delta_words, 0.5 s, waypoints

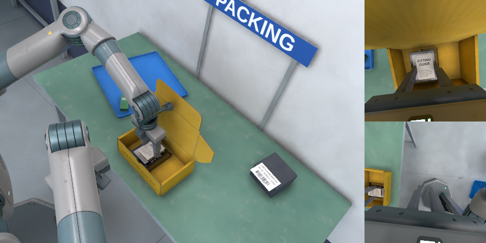R -147 768 342, 5 100 -5, -73 0 -69, 26. L -2 962 657, 10 99 9, 68 0 -73, 57. Base. Camera 1827, 9 77 63, 99 -12 0

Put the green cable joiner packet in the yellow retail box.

R right 0 L down 4 away 1 tipaway 0 open 11 B500500500
